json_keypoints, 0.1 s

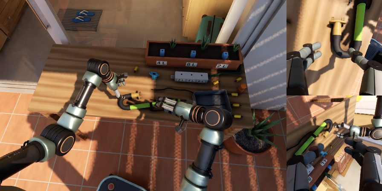R 553 -103 222, 14 80 -59, -9 60 79, 47, tips 0 -33 145, 12 31 147, -12 31 147. L 623 138 76, 14 -25 -96, -87 -49 0, 60, tips 0 39 145, 12 -38 146, -12 -38 146. Base. Camera 262 -170 935, 39 20 -90, 38 -92 -5
{"right": {"points": [536.6, -198.7, 292.7, 556.4, -123.1, 195.7, 550.3, -82.9, 248.8], "thumb": [0.0, -32.6, 145.3], "index": [11.5, 31.4, 146.7], "middle": [-11.5, 31.4, 146.7]}, "left": {"points": [606.3, 168.6, 190.5, 588.6, 118.6, 75.7, 658.1, 157.9, 75.6], "thumb": [0.0, 39.3, 145.5], "index": [11.5, -37.6, 146.4], "middle": [-11.5, -37.6, 146.4]}, "base": [0.0, 0.0, 0.000]}

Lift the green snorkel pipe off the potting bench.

{"right": {"points": [536.9, -198.7, 292.6, 556.8, -123.4, 195.3, 550.6, -82.8, 249.0], "thumb": [0.0, -32.9, 145.3], "index": [11.5, 31.6, 146.3], "middle": [-11.5, 31.6, 146.3]}, "left": {"points": [610.8, 155.2, 179.4, 593.9, 112.7, 62.7, 656.6, 148.8, 62.9], "thumb": [0.0, 34.8, 145.5], "index": [11.5, -33.1, 146.4], "middle": [-11.5, -33.1, 146.4]}}
